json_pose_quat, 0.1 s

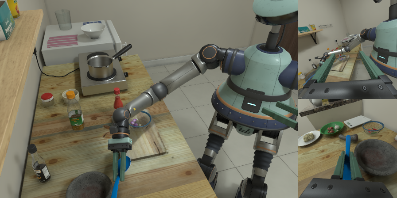R 688 -328 97, 75 43 -50, 36 -90 -23, 15. L 393 68 353, -39 -92 -7, -90 39 -21, 80. Camera 1074 18 808, -70 -40 -59, -49 87 -1
{"right": {"position": [0.688, -0.328, 0.097], "rotation": [0.191, -0.861, -0.107, -0.460], "gripper": 0.015}, "left": {"position": [0.393, 0.068, 0.353], "rotation": [0.526, 0.338, -0.648, 0.434], "gripper": 0.080}}

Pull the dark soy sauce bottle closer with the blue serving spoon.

{"right": {"position": [0.702, -0.358, 0.101], "rotation": [0.173, -0.865, -0.028, -0.469], "gripper": 0.010}}
